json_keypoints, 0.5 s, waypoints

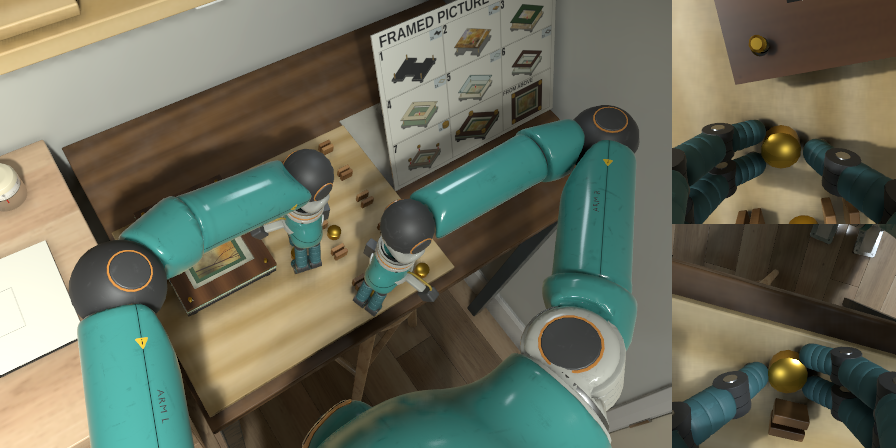R 328 -196 829, 0 0 -100, -33 95 0, 20, tips 0 -18 146, 12 18 147, -12 19 147. L 463 -121 829, 1 1 -100, 97 -22 1, 23, tips 0 21 145, 12 -20 146, -12 -19 147. Base. Camera 107 139 1728, 36 -33 -87, -54 -83 10
{"right": {"points": [327.7, -196.0, 949.3, 334.3, -215.1, 829.3, 321.4, -177.6, 829.2], "thumb": [0.0, -18.4, 145.8], "index": [11.5, 17.9, 146.8], "middle": [-11.5, 19.0, 147.1]}, "left": {"points": [461.5, -121.9, 949.0, 483.8, -125.8, 829.3, 441.9, -116.1, 828.9], "thumb": [0.0, 20.9, 144.8], "index": [11.5, -19.6, 146.2], "middle": [-11.5, -18.9, 146.5]}, "base": [0.0, 0.0, 0.000]}

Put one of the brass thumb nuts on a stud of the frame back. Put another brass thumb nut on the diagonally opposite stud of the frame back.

{"right": {"points": [328.0, -196.6, 949.3, 331.3, -206.4, 829.3, 324.8, -187.5, 829.3], "thumb": [0.0, -1.6, 138.3], "index": [11.5, 2.9, 141.2], "middle": [-11.5, 5.9, 142.0]}, "left": {"points": [461.7, -121.5, 959.7, 472.7, -122.6, 839.8, 453.2, -118.4, 839.7], "thumb": [0.0, -6.6, 132.6], "index": [11.5, 2.1, 138.1], "middle": [-11.5, 2.6, 138.3]}}
